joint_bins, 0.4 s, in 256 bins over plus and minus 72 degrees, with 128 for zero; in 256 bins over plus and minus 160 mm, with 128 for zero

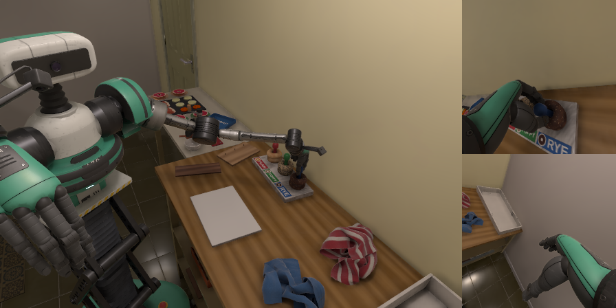R joints -5 132 36 100 117 -71 33, 448 -262 537, 0 0 -100, 100 0 0, 96, tips 15 -12 123, 21 106 124, 4 106 125, -13 107 122, -28 104 102. L joints 46 43 -18 51 6 -86 76, 514 626 115, -1 1 -100, 3 -100 -1, 25, tips 16 -26 125, 24 -64 126, 6 -66 127, -10 -42 59, -22 -41 54. Torso joints 372. Base. Camera 785 -367 841, -44 71 -55, 85 53 0

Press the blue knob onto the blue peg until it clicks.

128 128 128 128 128 128 128 255 128 128 128 128 128 128 128 128 128 128 128 128 128 128 128 129 129 128 129 128 126 127 81 127 128 127 128 126 128 128 128 127 128 129 132 129 130 132 128 128 128 128
